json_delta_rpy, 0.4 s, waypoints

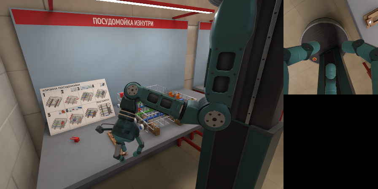R 300 -177 108, -3 -7 -100, -86 -51 6, 41, tips 0 -29 153, 25 15 152, -25 14 152. Base. Camera 453 225 505, -46 -82 -34, -86 50 -4

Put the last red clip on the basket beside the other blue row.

{"arm": {"position": {"x": 86.6, "y": 32.3, "z": -39.4}, "rotation": {"roll": 4.0, "pitch": -1.4, "yaw": 28.0}, "thumb": {"thumb_x": 0.0, "thumb_y": -0.1, "thumb_z": -0.1}, "index": {"index_x": 0.1, "index_y": 0.5, "index_z": 0.1}, "middle": {"middle_x": -0.3, "middle_y": 0.1, "middle_z": 0.1}}}
